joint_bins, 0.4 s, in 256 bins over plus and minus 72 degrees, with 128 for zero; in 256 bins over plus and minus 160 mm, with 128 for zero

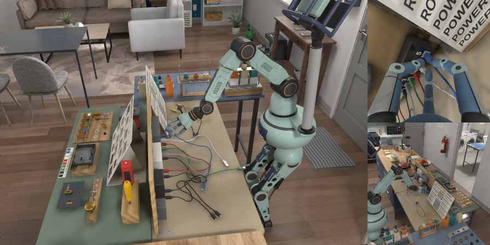R joints -12 36 111 20 -29 167, 646 101 955, 82 1 -58, -58 -1 -82, 20, tips 0 -18 147, 16 9 147, -15 9 147. Torso joints 293. Base. Camera 707 1479 1965, -8 -82 -57, -99 11 -2

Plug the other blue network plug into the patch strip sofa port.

122 116 138 148 134 104 48 128 126 128 130 130 128 126 129 128 128 128 128 128
